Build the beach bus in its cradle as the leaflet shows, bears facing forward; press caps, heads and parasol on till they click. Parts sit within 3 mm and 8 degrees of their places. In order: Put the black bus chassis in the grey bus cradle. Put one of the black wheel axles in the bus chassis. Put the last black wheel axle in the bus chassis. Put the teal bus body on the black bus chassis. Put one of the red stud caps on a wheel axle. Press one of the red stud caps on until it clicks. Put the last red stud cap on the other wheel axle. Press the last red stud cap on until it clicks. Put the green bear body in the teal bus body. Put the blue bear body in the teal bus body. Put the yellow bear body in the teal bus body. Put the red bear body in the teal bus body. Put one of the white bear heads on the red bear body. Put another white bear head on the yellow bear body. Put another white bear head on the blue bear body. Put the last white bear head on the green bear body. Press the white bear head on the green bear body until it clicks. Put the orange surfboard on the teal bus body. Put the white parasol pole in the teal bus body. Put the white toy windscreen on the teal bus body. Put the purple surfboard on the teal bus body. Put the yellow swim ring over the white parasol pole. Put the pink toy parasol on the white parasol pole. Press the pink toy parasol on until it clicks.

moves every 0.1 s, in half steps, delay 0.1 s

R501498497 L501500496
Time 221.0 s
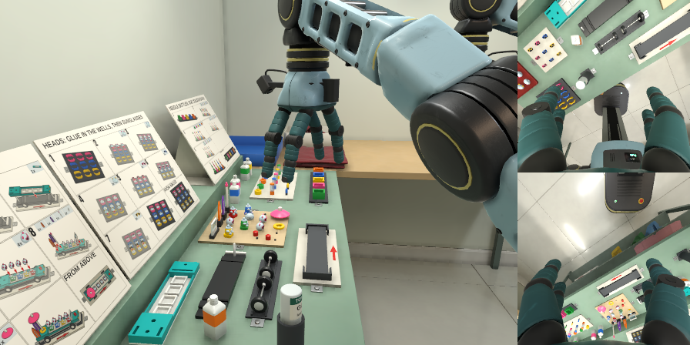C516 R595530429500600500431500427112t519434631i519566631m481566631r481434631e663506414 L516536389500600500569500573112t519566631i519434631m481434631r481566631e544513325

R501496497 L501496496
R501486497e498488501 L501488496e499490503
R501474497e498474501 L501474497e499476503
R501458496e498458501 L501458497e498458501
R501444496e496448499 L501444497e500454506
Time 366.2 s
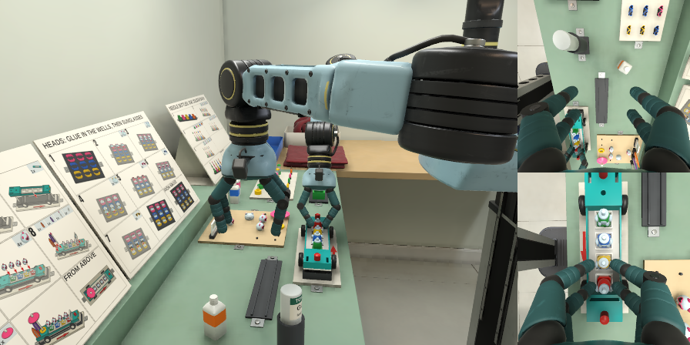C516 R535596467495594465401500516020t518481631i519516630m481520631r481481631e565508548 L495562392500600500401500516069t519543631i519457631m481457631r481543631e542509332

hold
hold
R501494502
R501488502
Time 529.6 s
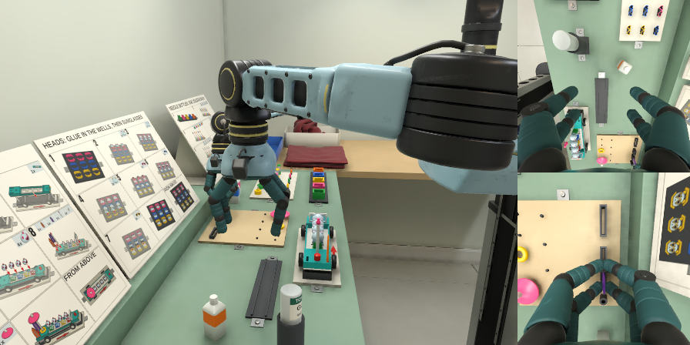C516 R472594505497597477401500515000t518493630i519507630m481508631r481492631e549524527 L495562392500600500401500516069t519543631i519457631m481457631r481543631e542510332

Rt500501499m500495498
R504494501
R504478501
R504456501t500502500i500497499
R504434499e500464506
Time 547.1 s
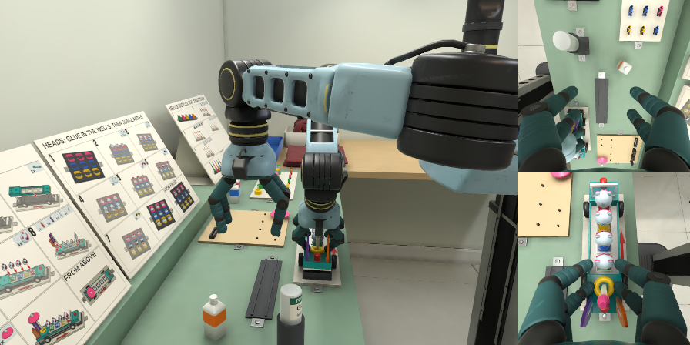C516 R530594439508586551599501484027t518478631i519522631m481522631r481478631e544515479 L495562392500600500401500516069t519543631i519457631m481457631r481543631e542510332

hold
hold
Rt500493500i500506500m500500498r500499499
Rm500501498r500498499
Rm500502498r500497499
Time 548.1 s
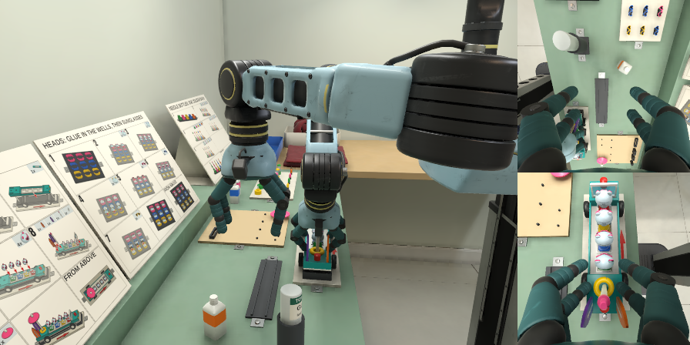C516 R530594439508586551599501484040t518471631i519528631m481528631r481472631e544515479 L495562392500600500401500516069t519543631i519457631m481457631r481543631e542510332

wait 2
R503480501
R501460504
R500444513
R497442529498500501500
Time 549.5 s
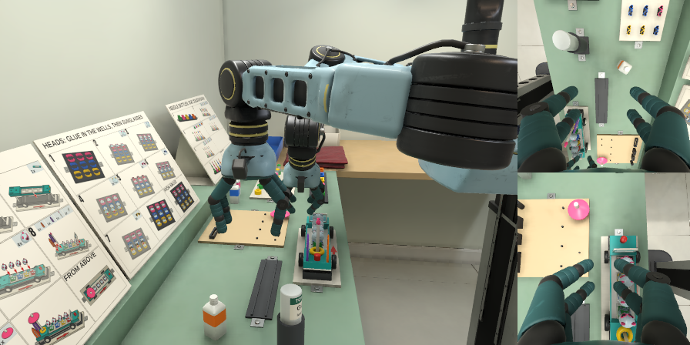C516 R523583472506590542599501484023t518480631i519520631m481520631r481480631e547502517 L495562392500600500401500516069t519543631i519457631m481457631r481543631e542510332

R475500638492500501500t500502500i500496499m500496499r500505499
R475500638492500501500t500499500i500501500m500501500r500499500
R476502636492500501500t500499500i500501500m500500501r500499500
R478508629492500501500m500501501
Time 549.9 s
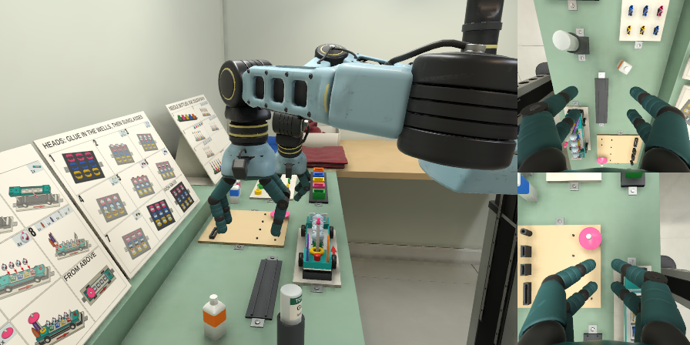C516 R519583495505593537599501484021t518481631i519518631m481519631r481482631e556502536 L495562392500600500401500516069t519543631i519457631m481457631r481543631e542510332

R482524609492500501500
R487542583492500501500
R492552554494500502500
R497552529496500501500
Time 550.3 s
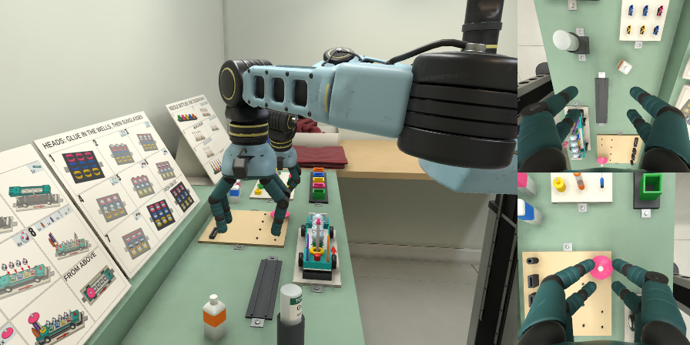C516 R516588512505595532599500484022t518481631i519519631m481519631r481481631e563505545 L495562393500600500401500516069t519543631i519457631m481457631r481543631e542510332

R500534511
hold
hold
hold
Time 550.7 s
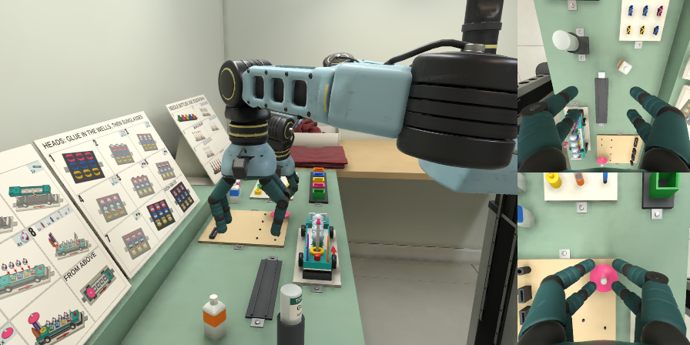C516 R515594515505595531599500484022t518481631i519519631m481519631r481481631e563507545 L495562392500600500401500516069t519543631i519457631m481457631r481543631e542510332

R502514499
R502530499e491510493
R502540499e488512490
R502538499
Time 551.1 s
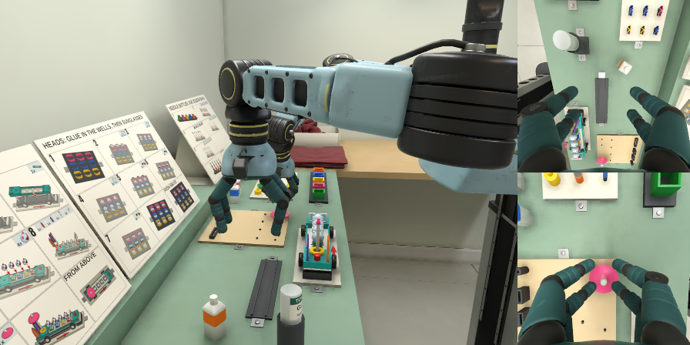C516 R515597515505595531599500484022t518481631i519519631m481519631r481481631e561509544 L495562392500600500401500516069t519543631i519457631m481457631r481543631e542510332

R503524501
hold
hold
R502500499t500504500i500496500m500494499r500504500
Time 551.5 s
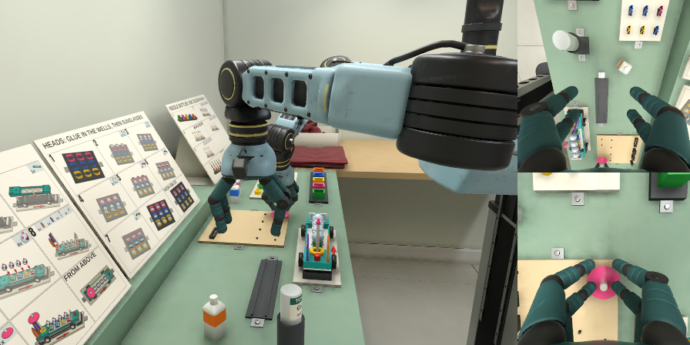C516 R515601515505595531599500484022t518481631i519519631m481519631r481481631e561510544 L495562392500600500401500516069t519543631i519457631m481457631r481543631e542510332

hold
Rt500504500r500504500
Rt500504500i500496500m500496500r500504500
Rt500504500i500496500r500505500
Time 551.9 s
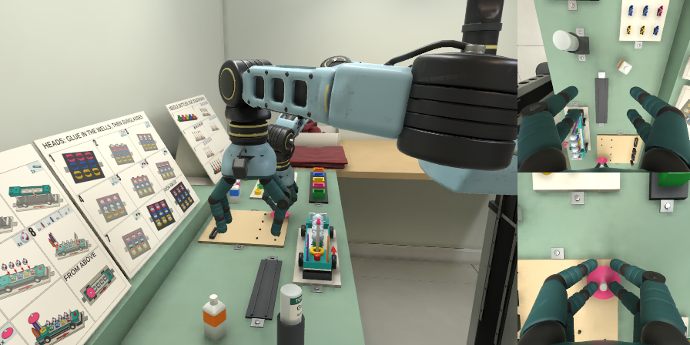C516 R515601515505595531599500484014t518485631i519515631m481515631r481484631e561510544 L495562392500600500401500516069t519543631i519457631m481457631r481543631e542510332

Rt500499500i500500501m500499500r500501500
Rt500503499i500495499m500494498r500506498
Rt500507498i500490497m500489496r500511496
Rt500509497i500488495m500486495r500514495
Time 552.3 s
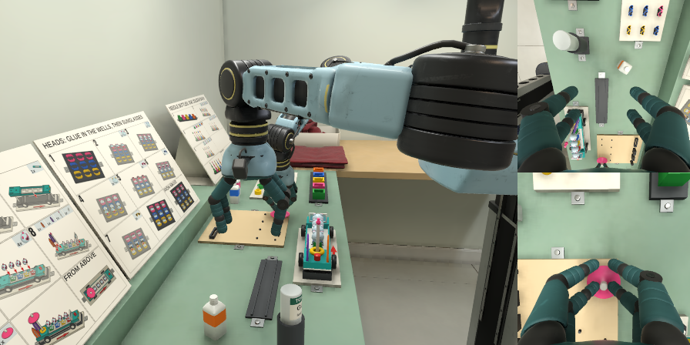C516 R515601514505595531599500484004t518490630i519510630m481512631r481487631e561510544 L495562392500600500401500516069t519543631i519457631m481457631r481543631e542510332

hold
Rt500496502i500505503m500500501r500501501
Ri500506503
hold
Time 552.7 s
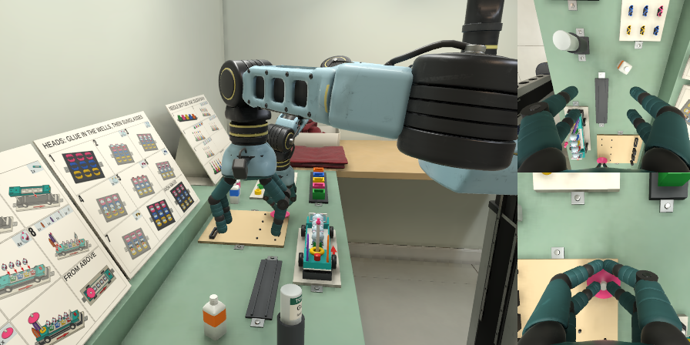C516 R515600514505595531599500484000t518491630i519508630m481512631r481488631e561510544 L495562392500600500401500516069t519543631i519457631m481457631r481543631e542510332

hold
R503500501
R504486499r500502499
R506470492
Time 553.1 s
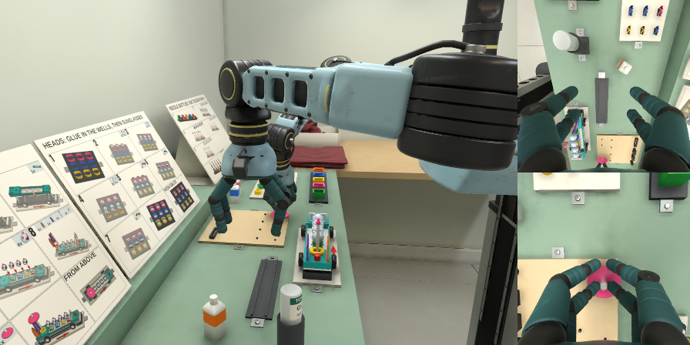C516 R515599514505595531599500484006t518489631i519511631m481513632r481487632e561510544 L494562392500600500401500516069t519543631i519457631m481457631r481543631e542510332

R509444478m500498499r500503499
R512424462
R517404447500500500500m500497499
R518390438m500497499r500503499
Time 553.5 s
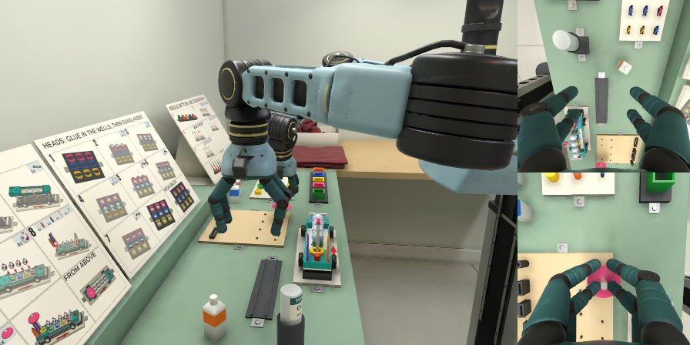C516 R517589509504595531599501484006t518489631i519511631m481513632r481488631e562505544 L495562392500600500401500516069t519543631i519457631m481457631r481543631e542510332

R519384429
R522388424m500496499e492444467
R526406408
R532428393r500504499
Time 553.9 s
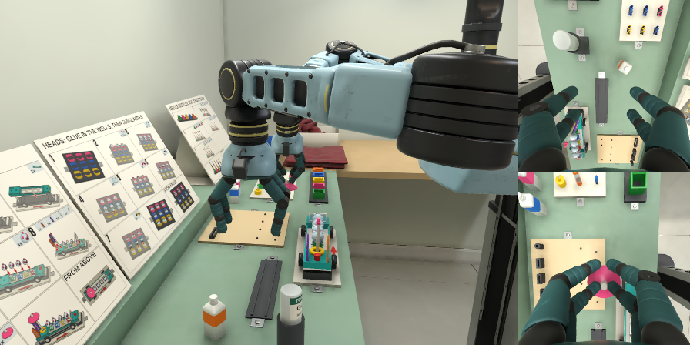C516 R520571497504595531599501485006t518489631i519511631m481512632r481488631e561496539 L495562392500600500401500516069t519543631i519457631m481457631r481543631e542510332

R535456377m500496498
R538478369
R539492365r500504498
R539498365
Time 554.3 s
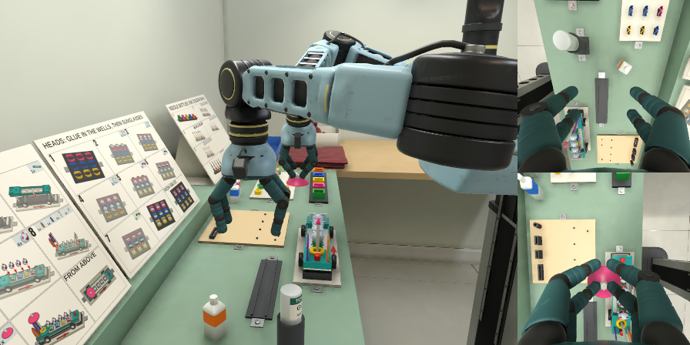C516 R526565476504595531599501485006t518489631i519511631m481512631r481488632e554492526 L495562392500600500401500516069t519543631i519457631m481457631r481543631e542510332

R539502371
R536508381
R528514407m500495498r500505498
R521520433
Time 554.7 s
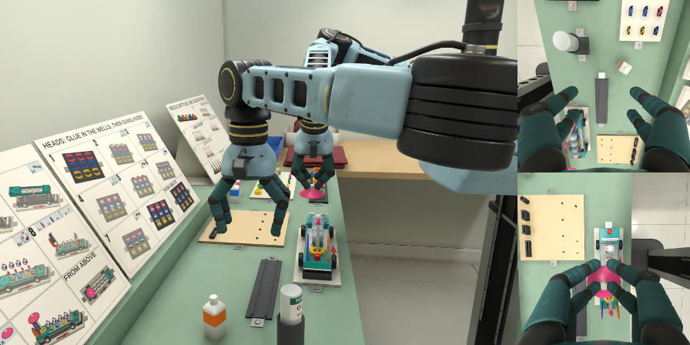C516 R531566455504595532599501485006t518489631i519511631m481512631r481488631e548493509 L495562392500600500401500516069t519543631i519457631m481457631r481543631e542510332

R514516463
R508510482
hold
hold
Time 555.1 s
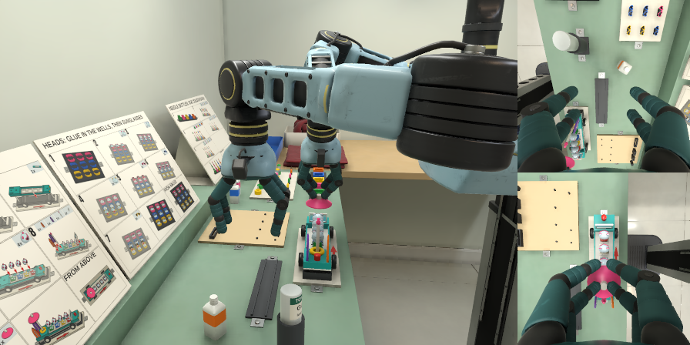C516 R532568450505595531599500484006t518489631i519511631m481512631r481488631e547494505 L495562392500600500401500516069t519543631i519457631m481457631r481543631e542510332

hold
R498498484498500501500
R495498463m500495499
R492496448496500501500m500494499
R493498445r500506498
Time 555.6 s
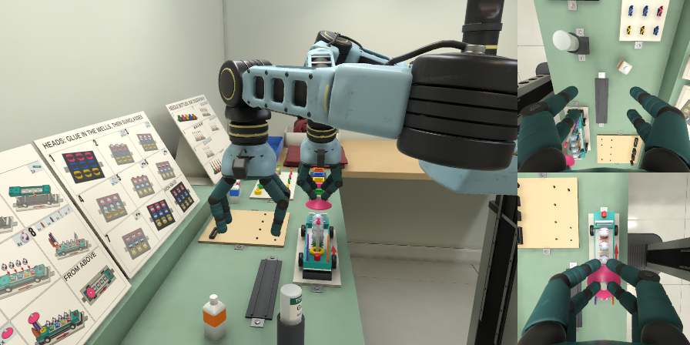C516 R532568447505595530599500484006t518489631i519511631m481512631r481488631e546495501 L495562392500600500401500516069t519543631i519457631m481457631r481543631e542510332

R495502457496500501500m500494498
R498506475
R500510489
R502510499
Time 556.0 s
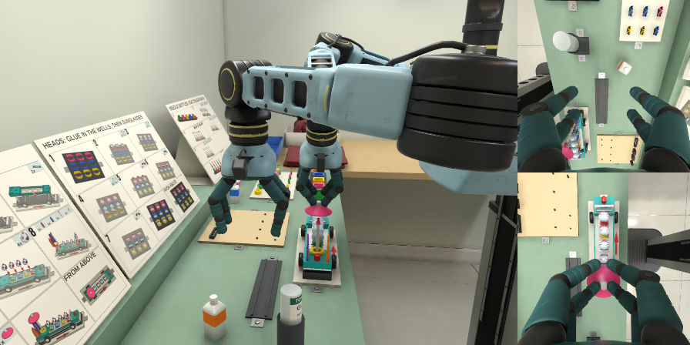C516 R531568440504596529599500484006t518489631i519511631m481512632r481488631e545496496 L495562392500600500401500516069t519543631i519457631m481457631r481543631e542510332

R503512501
R503512501m500494497r500507498
hold
hold
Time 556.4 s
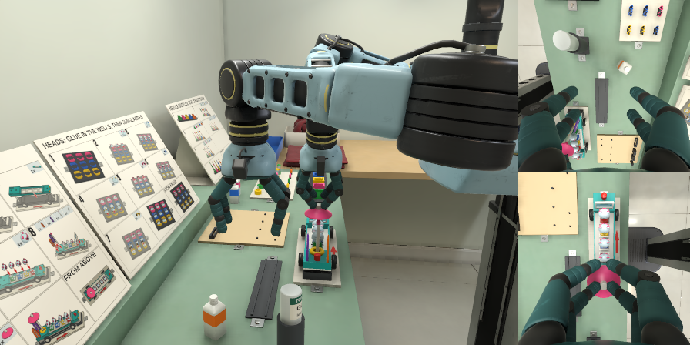C516 R531570439504596528599501484006t518489631i519511631m481512631r481488631e545497496 L495562392500600500401500516069t519543631i519457631m481457631r481543631e542510332

hold
R501500504
R501490504
Rr500507498
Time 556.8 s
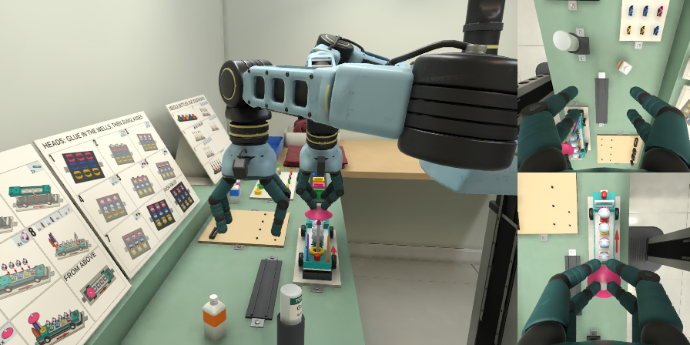C516 R530570439504596528599500484006t518489631i519511631m481512631r481488631e545497496 L495562392500600500401500516069t519543631i519457631m481457631r481543631e542510332

R503490503m500493498
hold
Rm500493498
hold
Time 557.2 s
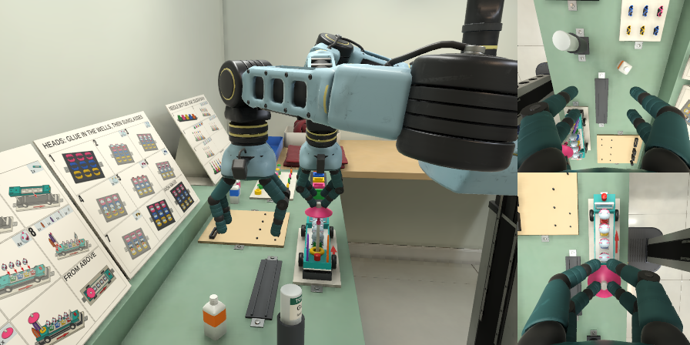C516 R531568439504596529599500484006t518489631i519511631m481512631r481488631e545496496 L495562392500600500401500516069t519543631i519457631m481457631r481543631e542510332

Rm500493498
hold
R501502502
R501504502
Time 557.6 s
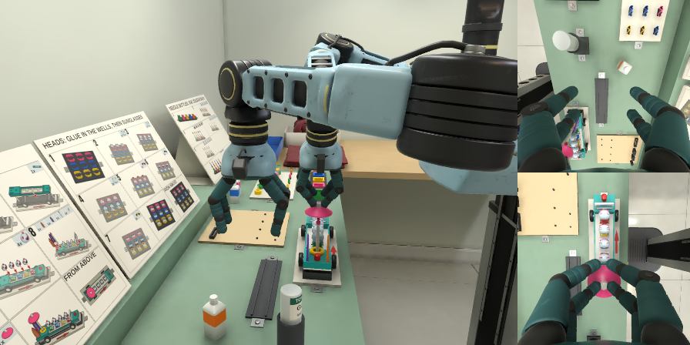C516 R530568440504596529599500484006t518489631i519511631m481512631r481488631e545496496 L495562392500600500401500516069t519543631i519457631m481457631r481543631e542510332

R501508502m500492497r500507497
R503508501
R503510503
R503510503
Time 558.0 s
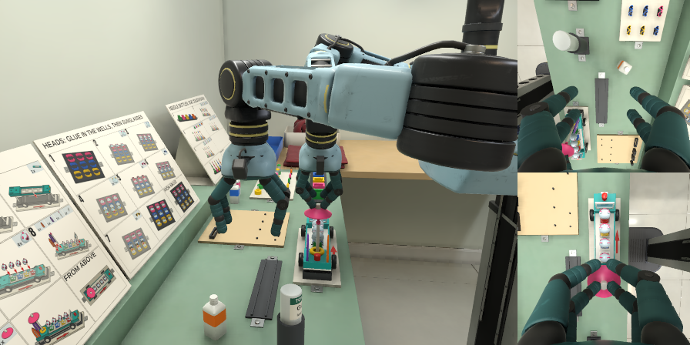C516 R530569439504596529599500484006t518489631i519511631m481512631r481488631e545497496 L495562392500600500401500516069t519543631i519457631m481457631r481543631e542510332

hold
R501510504r500508497
hold
hold
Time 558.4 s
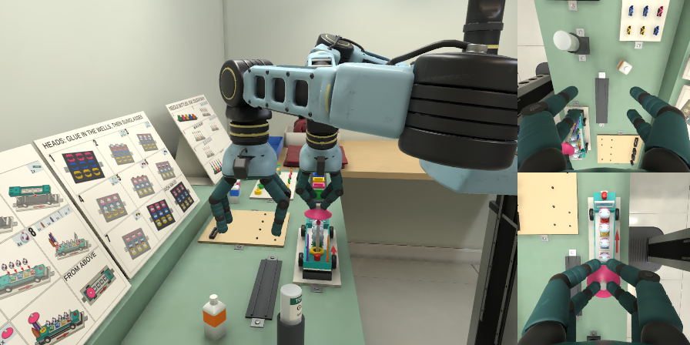C516 R530570439504596528599501484006t518489631i519511631m481511631r481488631e545497496 L495562392500600500401500516069t519543631i519457631m481457631r481543631e542510332

Rr500509497
R503510503m500493498
R503506503
R503498503
R503492503
R503490503500500500500r500509497
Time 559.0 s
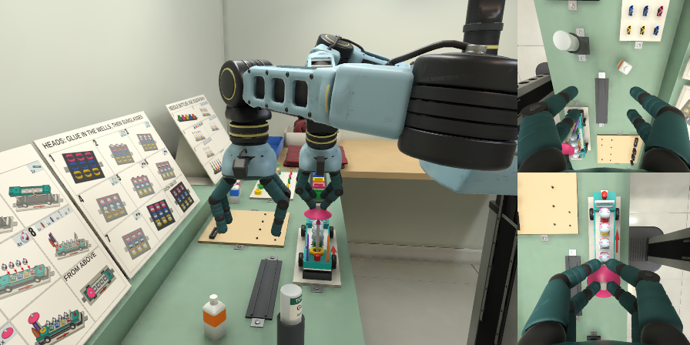C516 R530570439504596528599500484006t518489631i519511631m481512631r481488631e545497496 L495562392500600500401500516069t519543631i519457631m481457631r481543631e542510332

hold
hold
hold
hold
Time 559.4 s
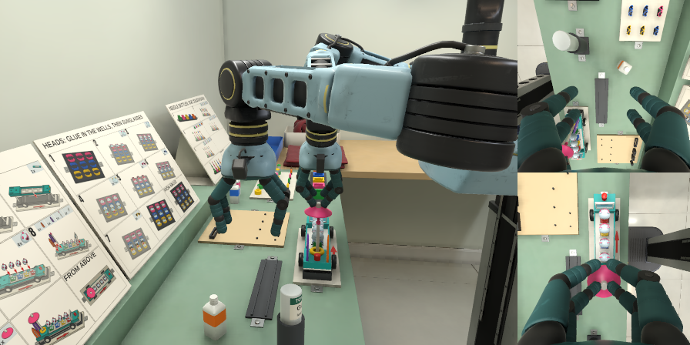C516 R530568440504596528599500484006t518489631i519511631m481512631r481489631e545496496 L495562392500600500401500516069t519543631i519457631m481457631r481543631e542510332

Rm500492497
R501500502
R501502502499500498500
R501504504
R501508504
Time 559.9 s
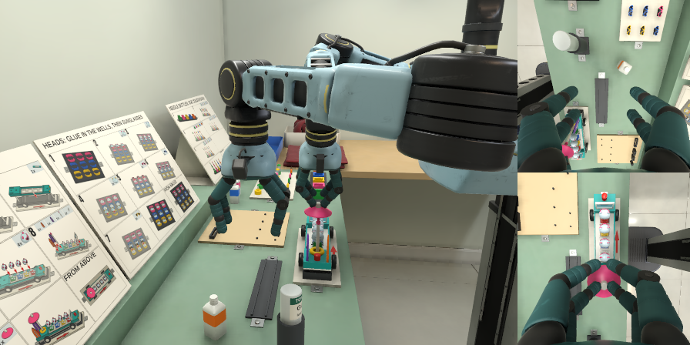C516 R530569440505596528599500484006t518489631i519511631m481512631r481489631e545497496 L495562392500600500401500516069t519543631i519457631m481457631r481543631e542510332

R501510504499500498500m500491497
R503510501
R503510501
hold
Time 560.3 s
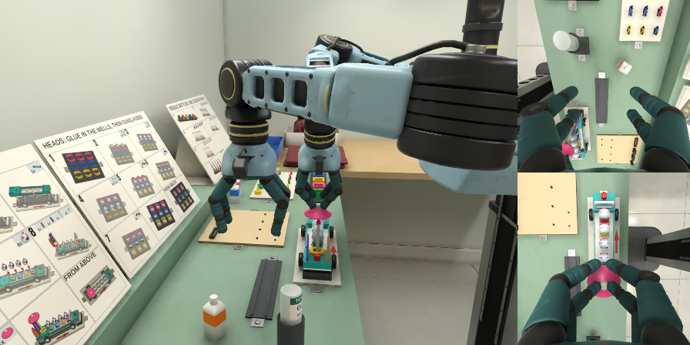C516 R530570440506596527599499484006t518489631i519511631m481512631r481489631e545497497 L495562392500600500401500516069t519543631i519457631m481457631r481543631e542510332

hold
hold
R501500504m500491497
R501492504r500509498
hold
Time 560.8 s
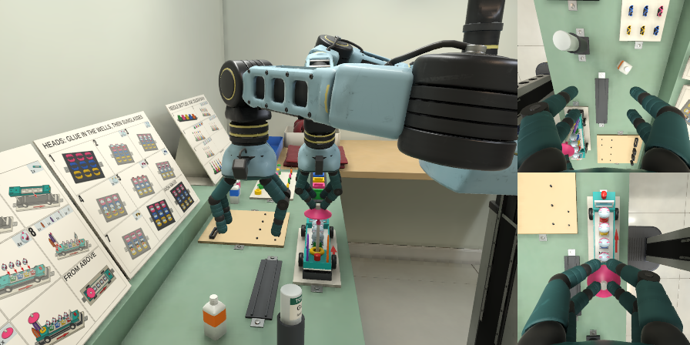C516 R530569440506596527599499484006t518489631i519511631m481512631r481488631e545497497 L495562392500600500401500516069t519543631i519457631m481457631r481543631e542510332

R503492501m500491496
hold
Rr500509496
hold
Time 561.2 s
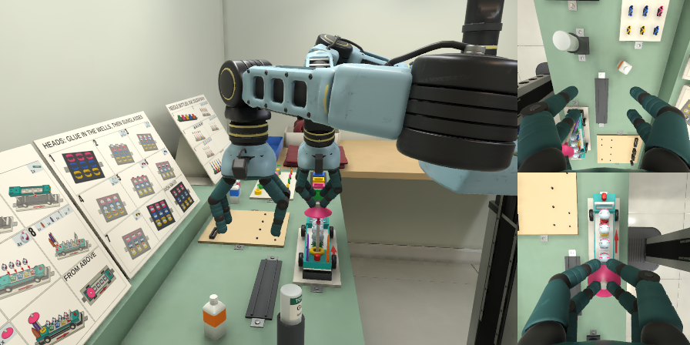C516 R530569440506596528599499484006t518489631i519511631m481512631r481489632e545497497 L495562392500600500401500516069t519543631i519457631m481457631r481543631e542510332

hold
R504500501499500504500r500509496
R506502500498500507500
R506504500r500509496
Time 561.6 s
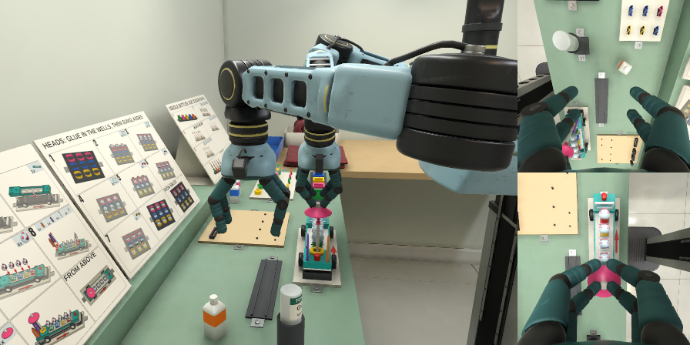C516 R530569440504596527599500484006t518489631i519511631m481512631r481489632e545496497 L494562392500600500401500516069t519543631i519457631m481457631r481543631e542510332

R505506502
R505510502
R503512501r500509495
hold
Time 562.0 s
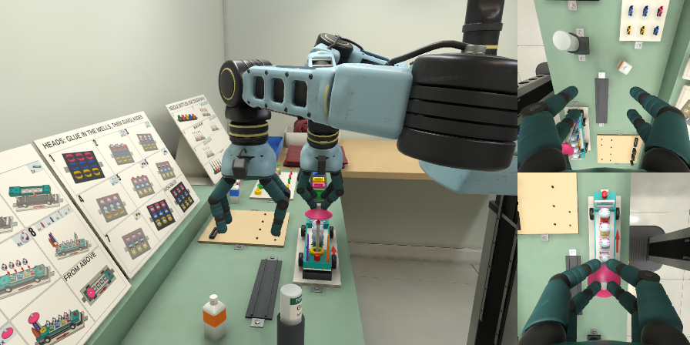C516 R531571440503596527599501484006t518489631i519511631m481511631r481489631e545497497 L495562392500600500401500516069t519543631i519457631m481457631r481543631e542510332

hold
Rr500509496
Rm500491496
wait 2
Rt500494500i500506500m500497497r500503497
Rm500498497r500502497
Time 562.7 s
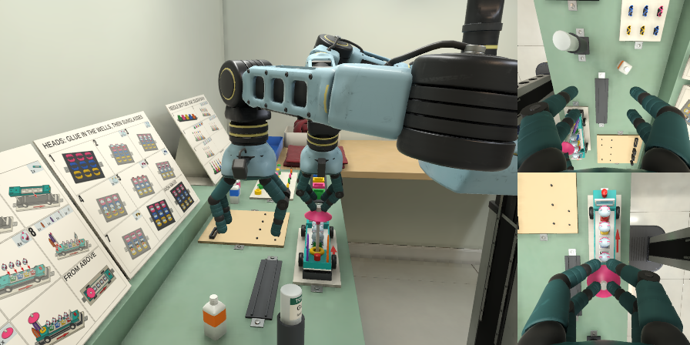C516 R531571439503596527599501484009t518487631i519512631m481512631r481488630e545497497 L495562392500600500401500516069t519543631i519457631m481457631r481543631e542510332

Rt500496500m500499498r500502498
Ri500502500r500501499
Rm500500499
Rr500499500
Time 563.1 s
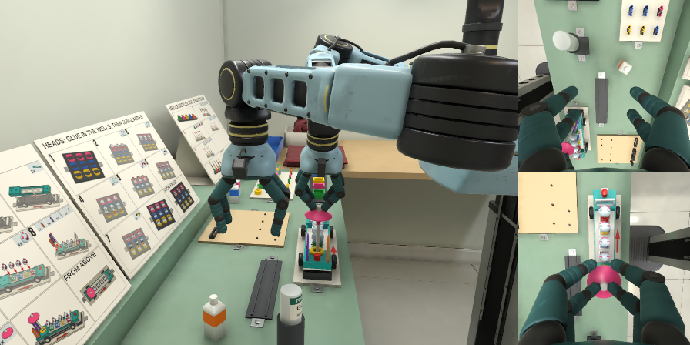C516 R531571439503596527599501484017t518483631i519517631m481513629r481487629e545497497 L495562392500600500401500516069t519543631i519457631m481457631r481543631e542510332

Rm500501500
Rm500502501r500498501
Rr500498501
Rm500503502r500497502
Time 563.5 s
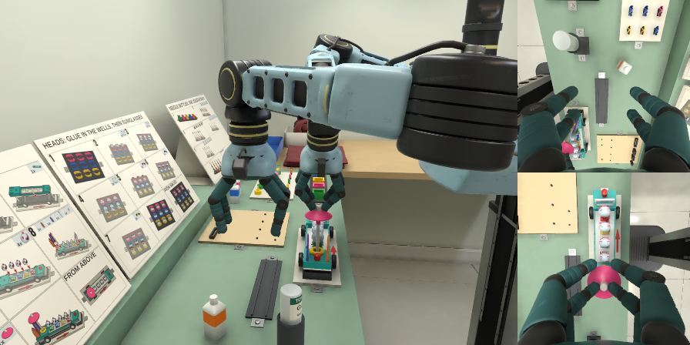C516 R531571439503596527599501484017t518483631i519517631m481514629r481486630e545497497 L495562392500600500401500516069t519543631i519457631m481457631r481543631e542510332

hold
hold
Rr500499500
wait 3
R503488501
R501478502t500505500i500495500m500495500r500505500
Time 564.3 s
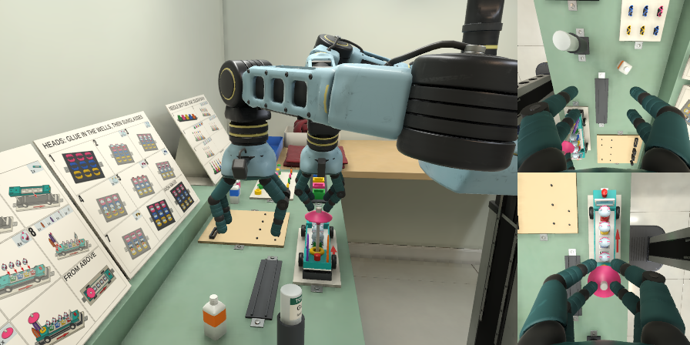C516 R531571439503596527599501484017t518483631i519517631m481517631r481483631e545497497 L495562392500600500401500516069t519543631i519457631m481457631r481543631e542510332

R501478502
Rt500505500i500495500m500495500r500505500
Rt500505500i500494500m500495500r500505500
Rt500505500i500495500m500495500r500505500
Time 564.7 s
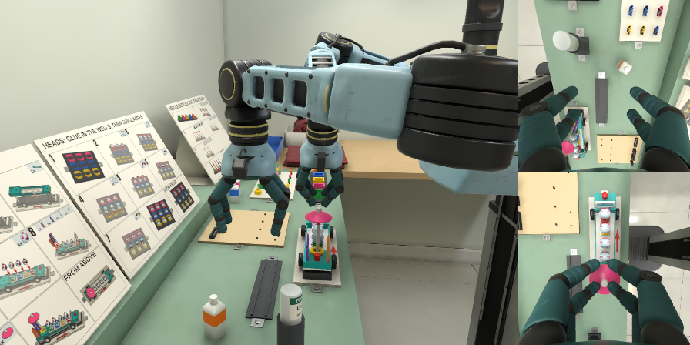C516 R530568439503596527599502484007t518489631i519512631m481512631r481488631e546496497 L495562392500600500401500516069t519543631i519457631m481457631r481543631e542510332

Rt500505500i500494500m500495500r500505500
Rt500505500i500495500m500495500r500505500
R503502501t500504499i500494498m500494498r500506498
R503506501t500514493i500479489m500480489r500520489
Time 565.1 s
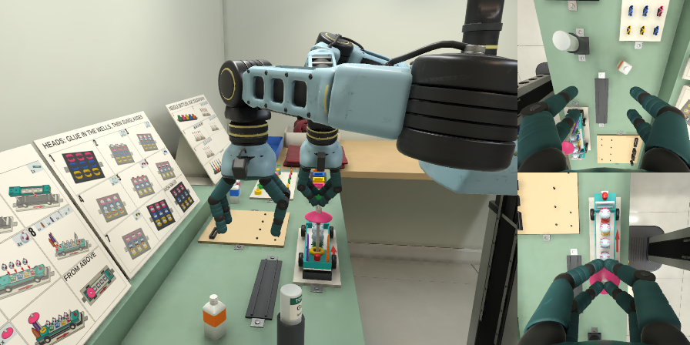C516 R530568439503596527599501484000t518494632i519507632m481507632r481493631e546496497 L495562392500600500401500516069t519543631i519457631m481457631r481543631e542510332

R503508503t500509495i500486493m500486493r500513493
R503508503t500504499i500494498m500495498r500505498
R504506505t500502499i500495497m500496498r500504498
R502506506
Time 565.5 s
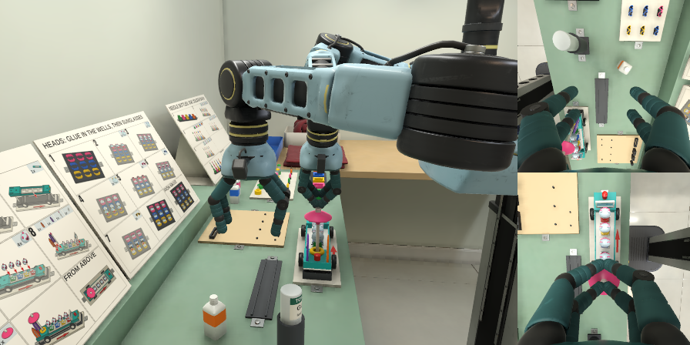C516 R530569440503596527599502484000t518494631i519506632m481505631r481494631e545496497 L495562392500600500401500516069t519543631i519457631m481457631r481543631e542510332

R502508506i500495497
R501510504r500504498
R501512504i500495498
R503514503m500497499
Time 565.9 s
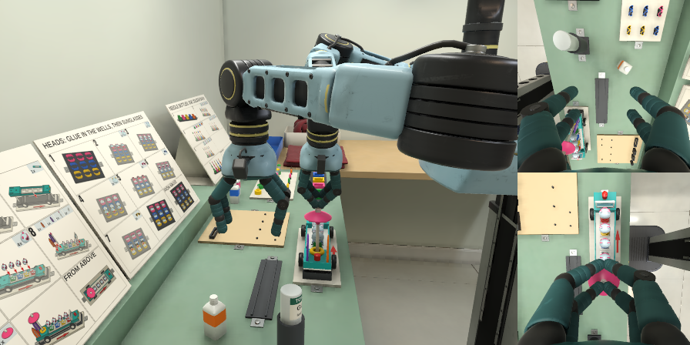C516 R530570440503596527599502484000t518494631i519507631m481505630r481493631e545497497 L495562392500600500401500516069t519543631i519457631m481457631r481543631e542510332

Rt500502499
R503512503i500495498m500498499
hold
Rr500504499
